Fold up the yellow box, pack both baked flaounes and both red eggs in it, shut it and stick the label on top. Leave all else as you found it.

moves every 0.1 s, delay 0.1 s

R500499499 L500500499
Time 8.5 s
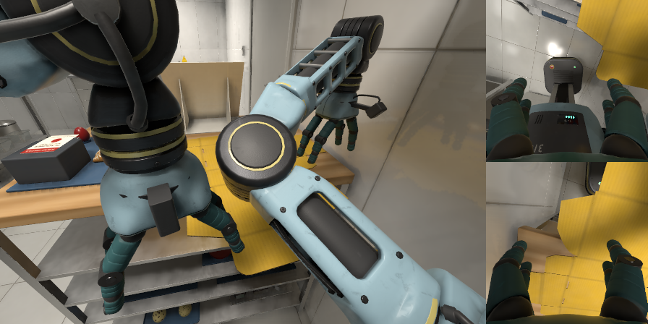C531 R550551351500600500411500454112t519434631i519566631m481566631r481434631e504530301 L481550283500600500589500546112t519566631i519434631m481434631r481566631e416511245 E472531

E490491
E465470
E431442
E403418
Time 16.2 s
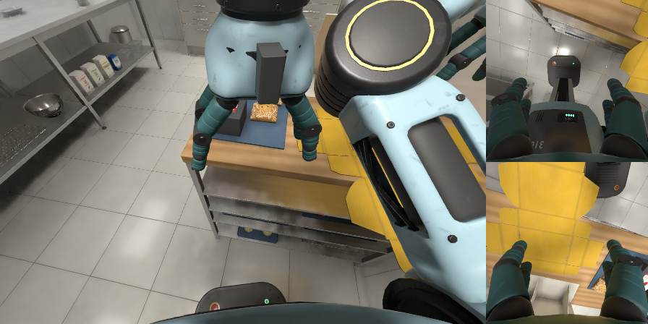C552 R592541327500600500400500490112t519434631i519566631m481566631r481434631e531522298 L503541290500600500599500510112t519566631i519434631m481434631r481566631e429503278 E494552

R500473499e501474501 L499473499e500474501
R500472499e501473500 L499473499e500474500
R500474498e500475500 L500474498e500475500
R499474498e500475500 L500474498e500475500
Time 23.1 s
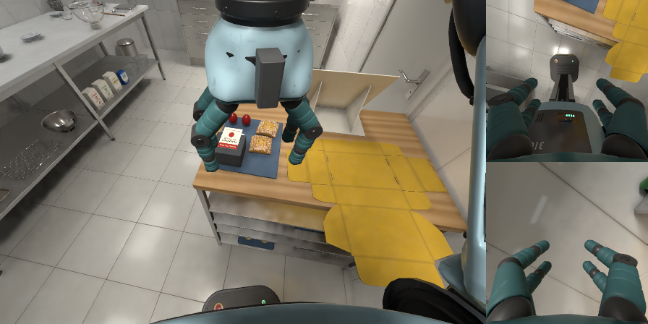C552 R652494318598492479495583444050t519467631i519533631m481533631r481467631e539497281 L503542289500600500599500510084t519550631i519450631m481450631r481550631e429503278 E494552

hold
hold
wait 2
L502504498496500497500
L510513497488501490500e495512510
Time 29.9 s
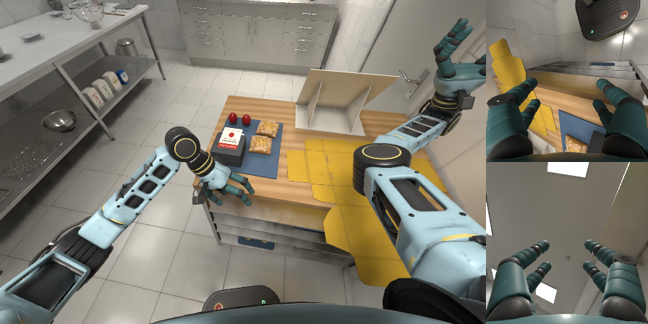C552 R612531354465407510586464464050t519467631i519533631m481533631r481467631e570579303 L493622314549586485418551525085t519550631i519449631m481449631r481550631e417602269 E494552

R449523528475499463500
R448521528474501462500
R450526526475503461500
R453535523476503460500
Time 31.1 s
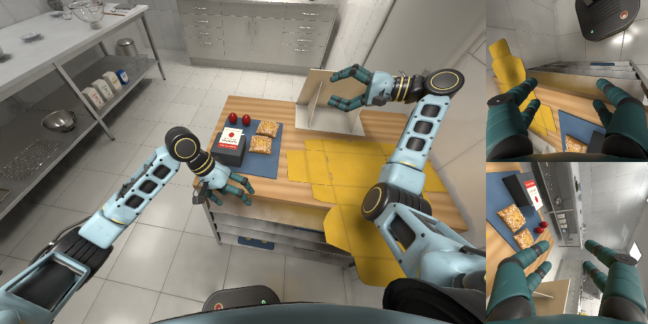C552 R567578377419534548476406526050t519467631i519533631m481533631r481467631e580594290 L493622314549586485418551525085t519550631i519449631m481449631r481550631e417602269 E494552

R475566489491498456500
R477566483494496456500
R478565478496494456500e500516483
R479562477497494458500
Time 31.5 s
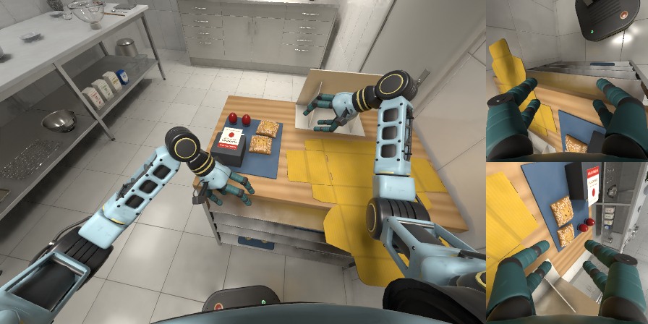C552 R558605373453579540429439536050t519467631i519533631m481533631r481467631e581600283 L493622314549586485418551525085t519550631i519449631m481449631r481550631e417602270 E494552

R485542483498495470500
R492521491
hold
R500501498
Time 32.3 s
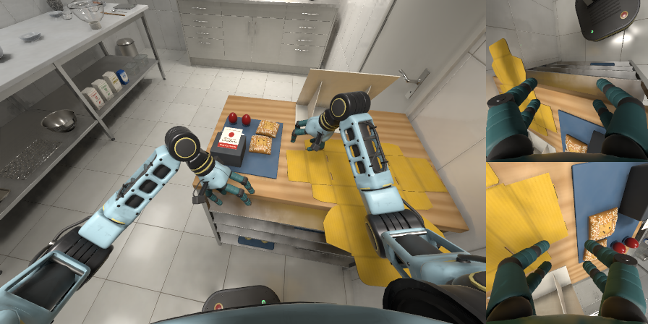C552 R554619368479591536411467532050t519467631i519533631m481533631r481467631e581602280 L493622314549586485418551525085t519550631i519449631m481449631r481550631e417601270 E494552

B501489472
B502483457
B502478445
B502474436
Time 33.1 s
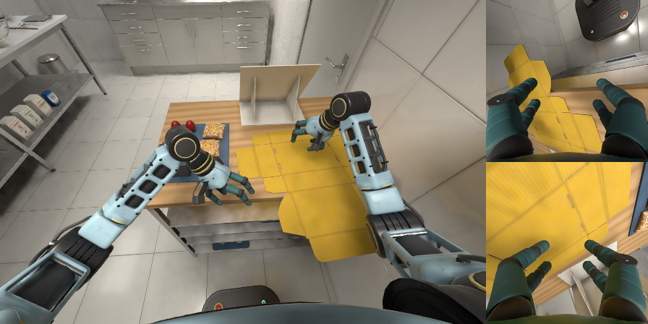C552 R555620368479591536411467533050t519467631i519533631m481533631r481467631e581602280 L493622314549586485418551525085t519550631i519449631m481449631r481550631e417601269 E494552

B502474436
B502478446
B502483458
B501489471
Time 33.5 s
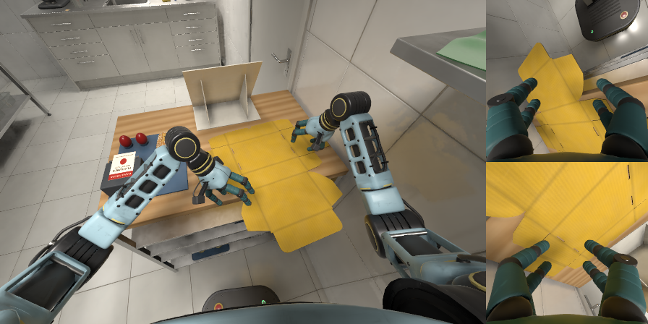C552 R554620368479591536412466532050t519467631i519533631m481533631r481467631e581602279 L493622314549586485418551525085t519550631i519449631m481449631r481550631e417601271 E494552

B501494486
hold
hold
hold
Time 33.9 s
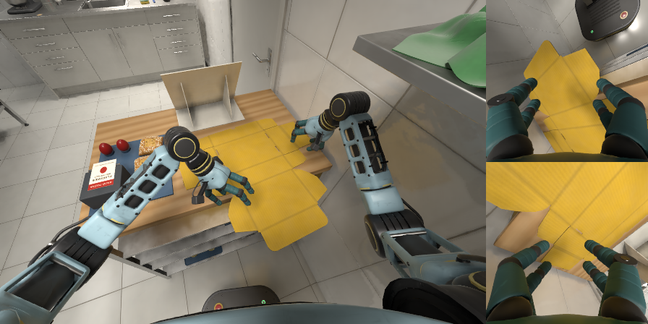C552 R554619368479591536411467532050t519467631i519533631m481533631r481467631e580602280 L493622314549586485418551525085t519550631i519449631m481449631r481550631e417601270 E494552

hold
hold
R502522498 L502513498
R502544498 L502527497
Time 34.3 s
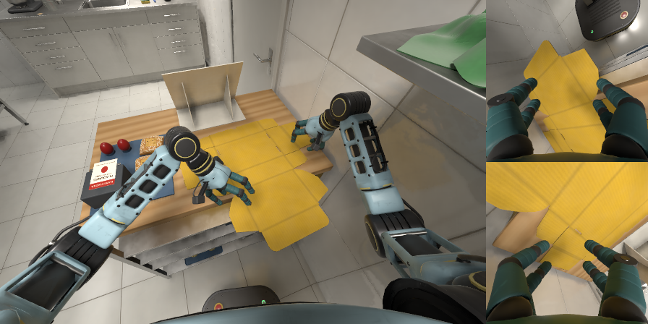C552 R555619368479591536411467533050t519467631i519533631m481533631r481467631e581602280 L493622314549586485418551525085t519550631i519449631m481449631r481550631e417601270 E494552

R502555498 L502538497
R501550498501501500500 L501540498
R500539498 L500533498
R500530498 L499523498
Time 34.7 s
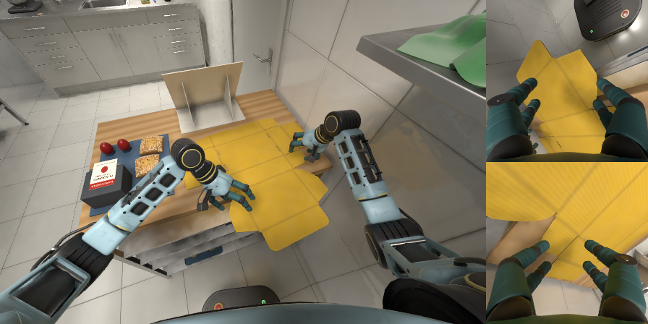C552 R555637368479591536412467533050t519467631i519533631m481533631r481467631e580606274 L494634314549586485418551525085t519550631i519449631m481449631r481550631e417604266 E494552

R499521498 L499512498
R499514498 L499505499
R499508499
hold
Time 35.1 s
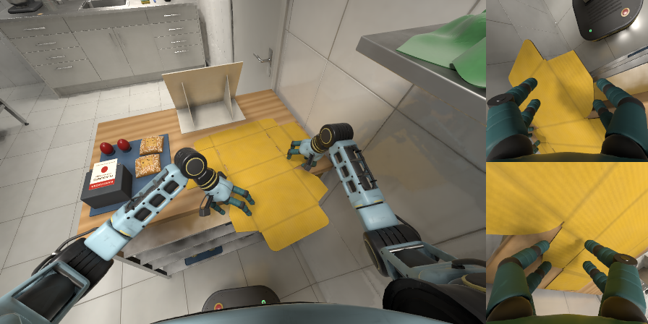C552 R555644368479591537412466533050t519467631i519533631m481533631r481467631e580607273 L494639314549586485418551525085t519550631i519449631m481449631r481550631e417605265 E494552

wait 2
Rt500499501
hold
Rt500498501 L500500500
L500500501
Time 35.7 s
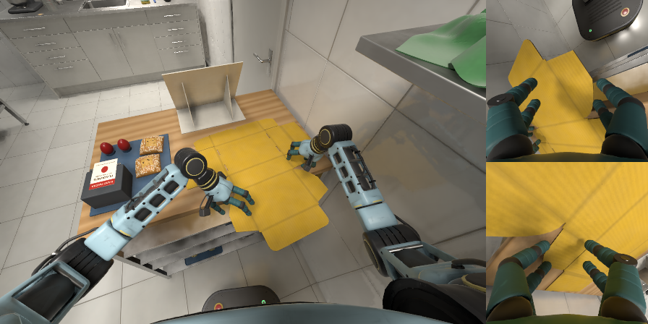C552 R555644368480591537412467533049t519468631i519533631m481533631r481467631e580607274 L494639314549586485418551525085t519550631i519449631m481449631r481550631e417605265 E494552

hold
hold
hold
R497500499 L501512499
R495500499t500497501 L503525500
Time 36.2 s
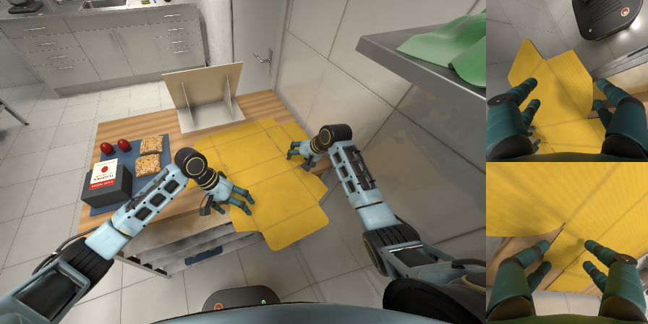C552 R555644368480591537412467533049t519468631i519533631m481533631r481467631e580607274 L494639314549586485418551525085t519550631i519449631m481449631r481550631e418605265 E494552

R493499498 L507529499
R491500498t500499500 L511524498
R491500498 L516515497
R491500498 L519507497
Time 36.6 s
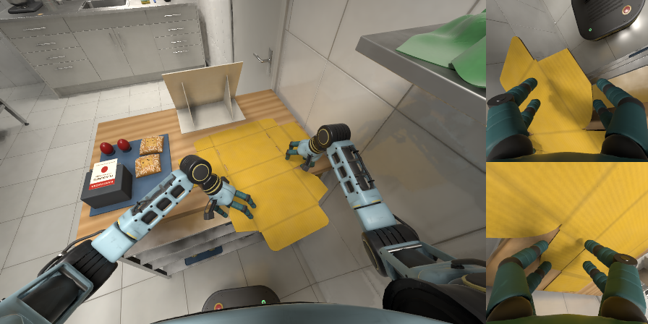C552 R553644368480591537412467533052t518465632i519533631m481533631r481467631e579607273 L497648314549586485418551525085t519550631i519449631m481449631r481550631e420607264 E494552

R493500498t501500500 L516496498
R494500498t501501500 L510488498
R497500499 L508485496
R500500500 L510487492500499500500
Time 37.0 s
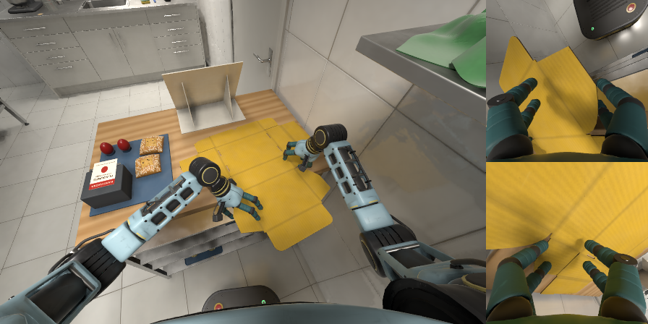C552 R551644367480591537412467533051t519466631i519533631m481533631r481467631e578608273 L502647313549586485418551525085t519550631i519449631m481449631r481551631e423607265 E494552

R503500501 L515491489500498500500
R505500501t500501500 L519496486500497500500
R507500502 L523498484500496500500r500499500
R508500502 L526499482500496499500
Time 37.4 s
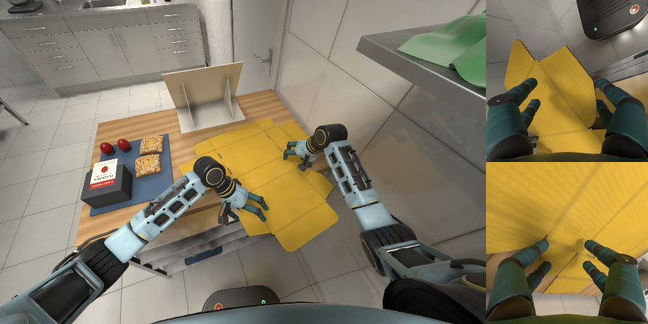C552 R552644368480591537412467533050t519467631i519533631m481533631r481467631e579607274 L507644310549586486417551522085t519550631i519449631m481449631r481552631e426608265 E494552

R508499503 L528499482500495499500r500498500
R507499504 L530500481500495500500
R505500505 L532500481500495500500r500497500
R502500506 L533499481500494500500
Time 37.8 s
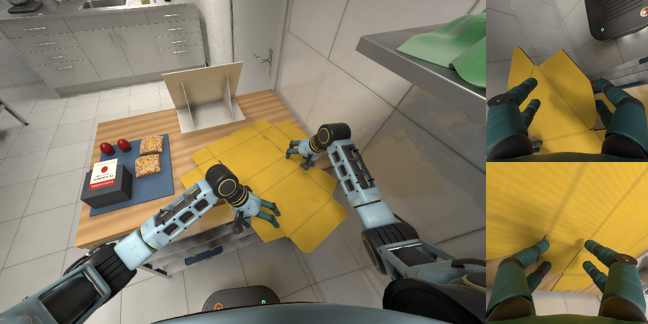C552 R555644370479591537412467533050t519467631i519533631m481533631r481467631e579606275 L517644304550586489416551517085t519550631i519449631m481449631r481551631e431610263 E494552

R498499507501499500500 L533499483501493499500
R494499508501498500500 L533499484501493499500
R487499510501496500500 L532499485500492499500
R481499512501495500500 L530499487500492500500
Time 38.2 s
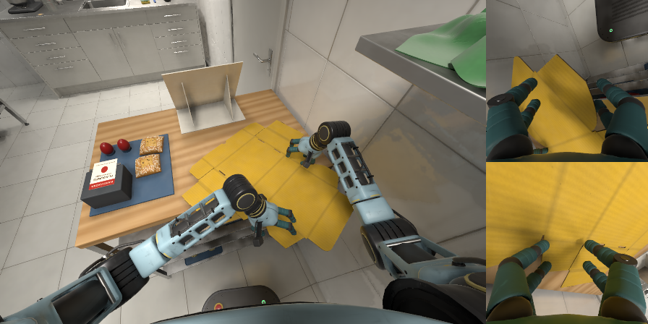C552 R555644372479591537411466532050t519467631i519533631m481533631r481467631e579606277 L527644299551586493415551512085t519550631i519449631m481449631r481550631e436611262 E494552

R476499511501495501500 L525499490500492500500
R475500510501496501500 L519499493500493500500
R482500506t499500500
L504499498r500500501
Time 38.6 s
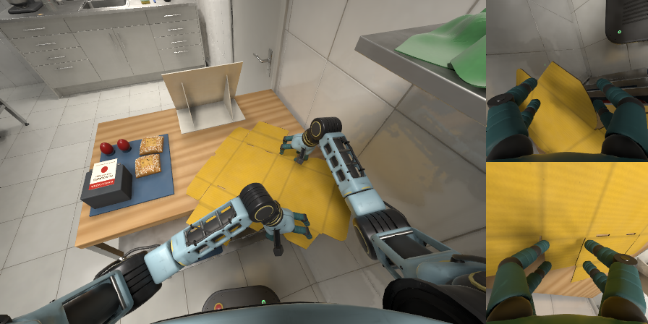C552 R548644376477590536410466527050t519467631i519533631m481533631r481467631e575604281 L537644296551586497414551504085t519550631i519449631m481449631r481550631e443612260 E494552

L500500499501499500500r500501500
hold
hold
Rt501500500
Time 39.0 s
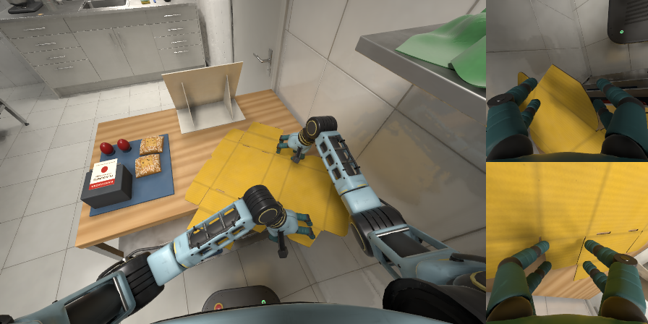C552 R546644377476590536410466526050t518467631i519533631m481533631r481467631e574603282 L538644295551586499414551502085t519550631i519449631m481449631r481550631e444612260 E494552

hold
Le495496508
Le491492515
R493500498 L497499498
R485500498500499500500 L495499497499499499500
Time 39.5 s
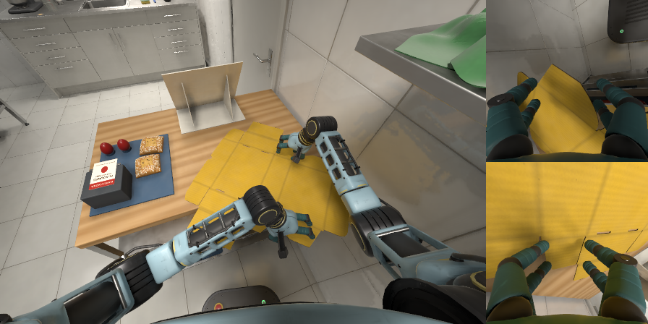C552 R546644377476590536410466526050t518467631i519533631m481533631r481467631e573603282 L538644295551586499414551502085t519550631i519449631m481449631r481551631e441611263 E494552

R478499498 L493499495499498499500
R475499498501498500500 L492499495500497499500
R473499499 L493500495500497499500
R473499500501498501500 L495500496500496499500
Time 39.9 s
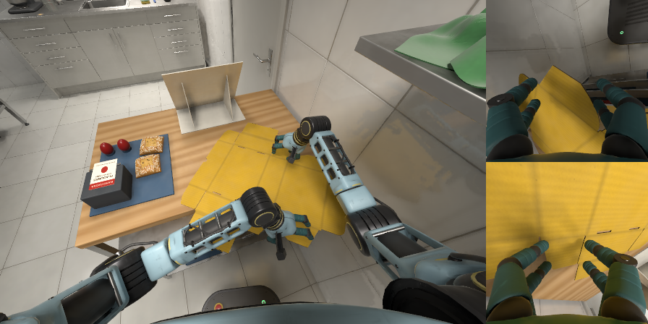C552 R539644377476590536409466524051t519466631i519533631m481533631r481467631e570604283 L536644294552585500415552500085t519550631i519449631m481449631r481551631e439611262 E494552

R471499502501497501500 L500499499500496498500
R470500504501497501500t500501500 L505498502500495497500
R471500508501496501500 L513498507500494496500
R474499511501496501500 L521498511501492495500
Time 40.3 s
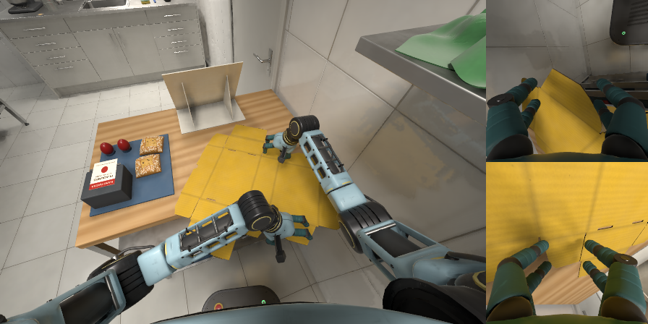C552 R531644378474590536409465522051t519466631i519533631m481533631r481467631e567603285 L536644294553585502416553496085t519550631i519449631m481449631r481551631e439612261 E494552

R473499512501495501500 L524498515501492495500
R471499510501496501500t500501500 L522498516501492494500
R467499507501496501500 L517498516501492494500
R465499505501496500500 L512498515502492494500
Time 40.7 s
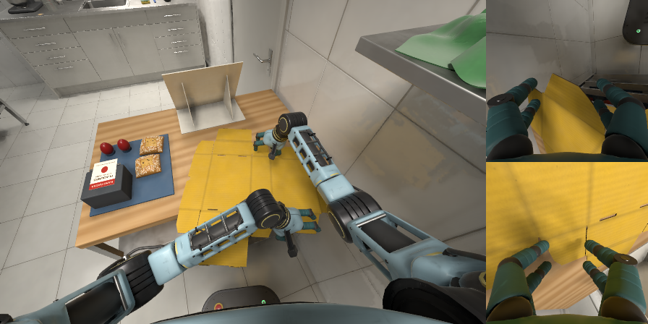C552 R521644382472589535408464517050t519467631i519533631m481533631r481467631e561599290 L544644299558581508419558489085t519550631i519449631m481449631r481551631e444612261 E494552

R468499504501496500500 L512497516502493495500
R472499503501496501500 L513498517502493495500
R479499503501496501500 L516498518501494496500
R486499504501497501500 L518498517501494496500e513493511
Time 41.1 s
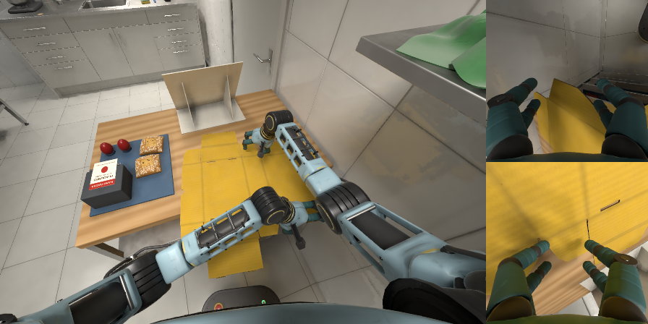C552 R510644384469589534407464511050t518467631i519533631m481533631r481467631e553595294 L549643306562577515425564482085t519550631i519449631m481449631r481551631e450611261 E494552

R491499502 L515498513e509492512
R496499501501499500500
Rt500499501 L502499502501499499500
hold
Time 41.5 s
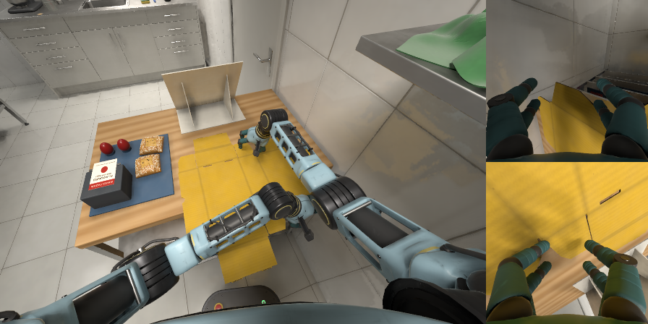C552 R507644385468589534407463509049t518468631i519533631m481533631r481467631e551594294 L554643310563575518428566479085t519550631i519449631m481449631r481551631e452609264 E494552

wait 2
Rt501499500
hold
R500500499
Rt500499499
hold
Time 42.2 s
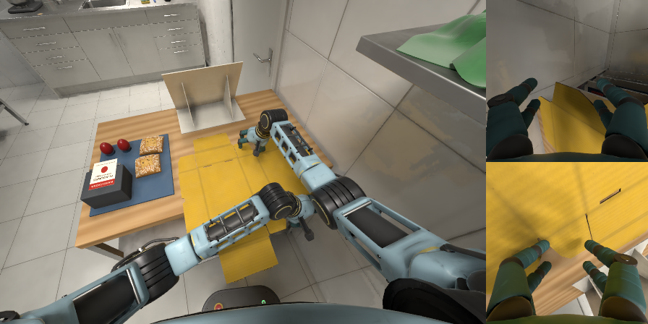C552 R507644385468588534407463508050t519467631i519533631m481533631r481467631e552594295 L554643310564575518428566479085t519550631i519449631m481449631r481551631e452609264 E494552

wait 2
Rt500505501i500495500m500495500r500505500 L499497485t500491500i500508500m500508500r500491500
Rt500510501 L498493473t500488500i500512500m500512500r500487500
R500495499t500505501i500495500m500495500r500505500 L492480471t500488500i500512500m500512500r500487500
R500491498500499500500t500502500i500494500m500494500r500506500 L484468479t500490500i500512500m500512500r500488500
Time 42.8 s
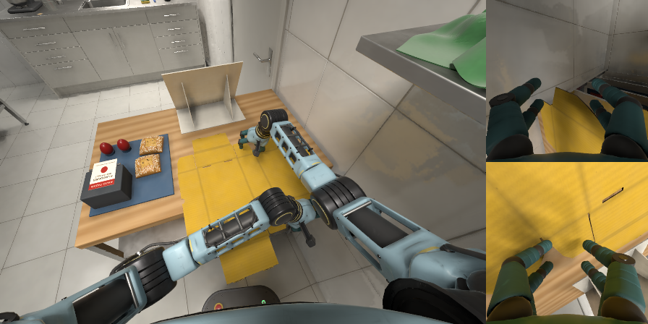C552 R507644385468588534407463509040t519473632i519530631m481530631r481470631e552594294 L553641305563575518428566479068t519541631i519457631m481457631r481543631e451610262 E494552

R498490494499498498500t500498500i500494500m500494500r500506500 L470470489t500495500i500505500m500505500r500495500
R495493489497495496500t500504499i500496499m500496499r500504499 L456480495499500501500t500496500i500505500m500505500r500495500
R492497484496493494500t500511497i500490497m500490497r500510497 L445492498t500497500i500504500m500504500r500496500
R489499481495492493500t500503499i500496499m500496499r500504499 L438499499t500493499i500511499m500511499r500489499
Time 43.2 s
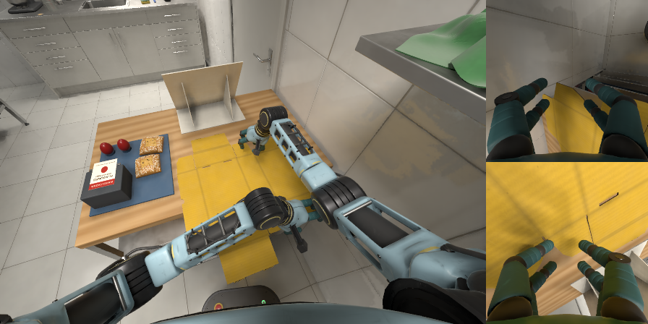C552 R506642382470590530406467505029t519477631i519523631m481523631r481477631e551593295 L540632301563575518428566479052t519533631i519465631m481465631r481534631e439612259 E494552

R489501479495491492500t500505499i500490498m500490498r500510498 L435502500500499501500t500498500i500503500m500503500r500497500
R489501478495491492500t500497501i500503501m500503501r500497501 L433504501t500501500i500499500m500499500r500501500
R489501478495491492500 L433504501500499502500
R489501478494491492500 L434504502t500502500
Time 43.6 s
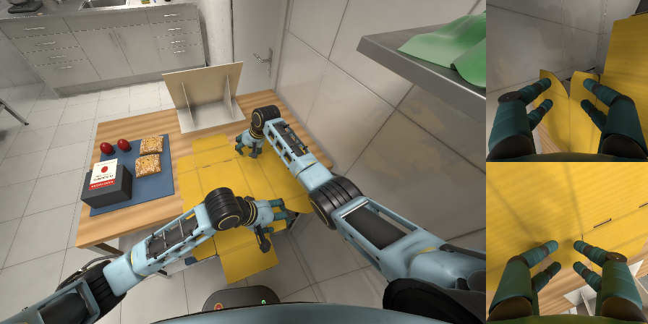C552 R502642375476594522403476497025t519479630i519520630m481520630r481480630e550594294 L518633302562576519427565478048t519532631i519468631m481468631r481531631e420612254 E494552

R489501479494491492500 L434504501499500502500r500502500
R490501479494491492500 L434505501
R489501479494491492500 L434505501
R490502478494491492500 L434504501500499502500
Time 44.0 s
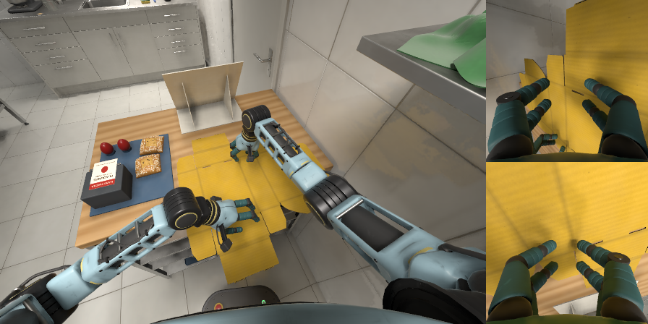C552 R499643368483598513402485488029t519478631i519522631m481522631r481478631e547593295 L496635302561577519427564477049t519533631i519467631m481467631r481533631e402605247 E494552

R490502478495491492500 L434504501
R490502478495491492500 L434504501500499502500
R490501479495491492500 L435504501
R491501479494491492500 L436504501499499501500
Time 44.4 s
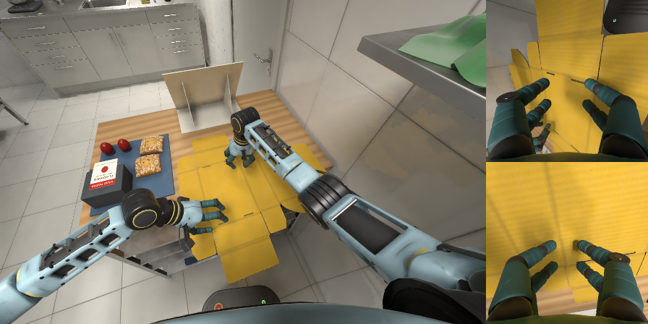C552 R495644361492599506403493478029t519477631i519522631m481522631r481478631e544592295 L473636303560578519426563477050t519533631i519467631m481467631r481533631e386592238 E494552

R491503481495492492500 L442507502
R493505483496493493500 L450511502
R496510488497495496500 L468521501500500501500
R499513494 L486529500
